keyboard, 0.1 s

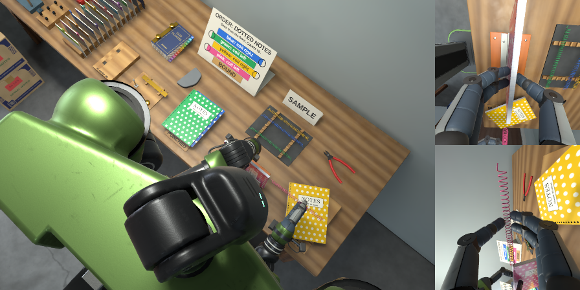R 265 1166 218, 62 25 75, -14 97 -21, 8, tips 0 -12 145, 12 13 146, -12 13 146. L 86 1188 377, -1 100 1, 69 0 73, 6, tips 0 19 144, 12 -4 145, -12 -3 145. Base. Camera 1336, -1 94 35, 100 1 0

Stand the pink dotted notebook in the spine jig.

R> x8 L> z6 thumb 0 2 0 index 0 -2 0 middle 0 -2 0
